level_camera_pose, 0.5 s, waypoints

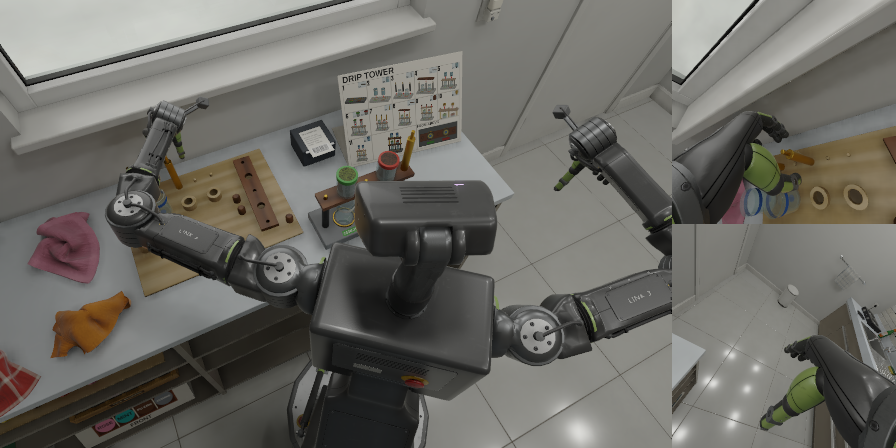R 602 806 628, -1 100 0, 93 1 37, 96, tips 15 -12 123, 21 106 124, 4 106 125, -13 107 122, -28 104 102. L -434 942 826, 0 100 -2, 69 -1 -72, 58, tips 15 -10 124, 24 -83 125, 7 -84 125, -10 -41 66, -22 -39 59. Base. Camera 1941, 2 85 52, 100 -3 0
R650701407499600500593501537096t500500500i500500500m500500500r500500500l500500500 L391735456500600498569499428058t500500500i500500500m500500500r500500500l500500500 B500500500

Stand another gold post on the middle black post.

L381738457499600499572500430058t500501500i501499500m500499499r500501501l500500499
